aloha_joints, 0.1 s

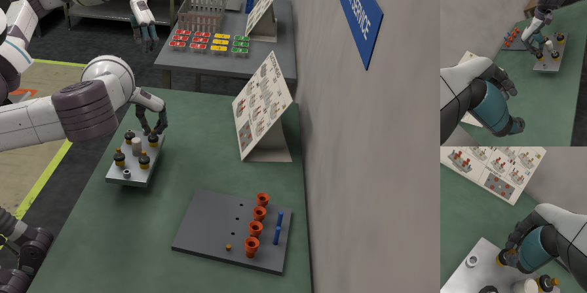R joints 141 2 -101 114 67 -84 110, 561 252 138, 1 0 -100, 100 9 1, 5, tips 21 44 153, 34 71 155, 9 68 154. L joints 105 109 -53 110 126 -79 -39, 452 578 303, 0 0 -100, -71 71 0, 50, tips 21 -23 153, 30 -93 155, 6 -94 154. Torso joints 375. Base. Camera 888 -952 981, -6 81 -59, 99 12 6
[1.825, 1.906, -0.928, 1.919, 2.203, -1.371, -0.687, 0.42, 0.021, -0.023, 0.153, 0.030, -0.093, 0.155, 0.006, -0.094, 0.154, 2.460, 0.040, -1.771, 1.982, 1.177, -1.462, 1.919, 0.04, 0.021, 0.044, 0.153, 0.034, 0.071, 0.155, 0.009, 0.068, 0.154, 0.375, 0.000, 0.000, 0.000]

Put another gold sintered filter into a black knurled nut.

[1.825, 1.906, -0.928, 1.919, 2.203, -1.371, -0.687, 0.41, 0.021, -0.023, 0.153, 0.030, -0.093, 0.155, 0.006, -0.094, 0.154, 2.460, 0.040, -1.770, 1.982, 1.177, -1.462, 1.918, 0.06, 0.021, 0.044, 0.153, 0.034, 0.072, 0.155, 0.009, 0.071, 0.155, 0.375, 0.000, 0.000, 0.000]
